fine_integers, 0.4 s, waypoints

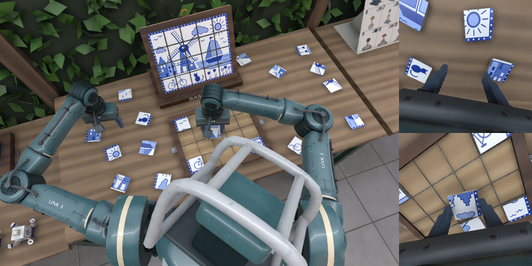R 409 29 58, -1 -1 -100, -8 100 -1, 54. L 415 409 57, 0 -1 -100, -16 99 -1, 69. Base. Camera 4 25 864, 43 6 -90, 5 -100 -4
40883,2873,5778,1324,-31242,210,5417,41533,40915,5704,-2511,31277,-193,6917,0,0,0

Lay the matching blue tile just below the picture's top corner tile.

39941,11997,4655,4956,-30945,62,4631,39887,48634,4097,-1868,31293,-21,6917,2,2,0
